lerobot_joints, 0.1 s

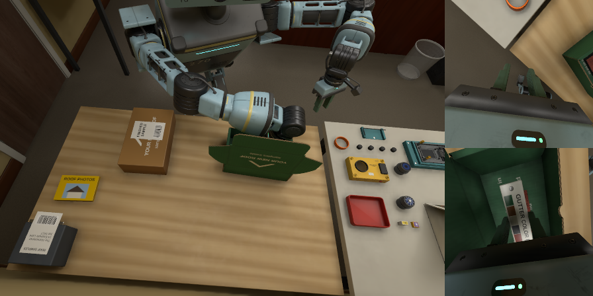R joints 132 -8 -102 54 -75 100 0, 553 29 67, -14 -24 -96, -87 49 0, 39. L joints 146 63 -101 116 -84 89 -123, 487 311 128, 14 1 -99, 8 -100 0, 36. Torso joints 295. Base. Camera 852 -280 805, -42 22 -88, 37 93 5
{"right_j1.pos": 132.5, "right_j2.pos": -8.5, "right_j3.pos": -102.2, "right_j4.pos": 53.5, "right_j5.pos": -75.2, "right_j6.pos": 100.2, "right_j7.pos": -0.2, "right_grip.pos": 36, "left_j1.pos": 145.7, "left_j2.pos": 62.9, "left_j3.pos": -100.9, "left_j4.pos": 116.3, "left_j5.pos": -84.3, "left_j6.pos": 89.0, "left_j7.pos": -122.7, "left_grip.pos": 33, "t1.pos": 295.1, "forward.pos": 0.0, "left.pos": 0.0, "turn_left.pos": 0.0}

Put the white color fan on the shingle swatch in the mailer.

{"right_j1.pos": 130.1, "right_j2.pos": -8.5, "right_j3.pos": -103.3, "right_j4.pos": 53.8, "right_j5.pos": -76.5, "right_j6.pos": 98.0, "right_j7.pos": 0.1, "right_grip.pos": 29, "left_j1.pos": 145.8, "left_j2.pos": 62.9, "left_j3.pos": -100.9, "left_j4.pos": 116.4, "left_j5.pos": -84.3, "left_j6.pos": 89.0, "left_j7.pos": -122.7, "left_grip.pos": 33, "t1.pos": 295.1, "forward.pos": 0.0, "left.pos": 0.0, "turn_left.pos": 0.0}
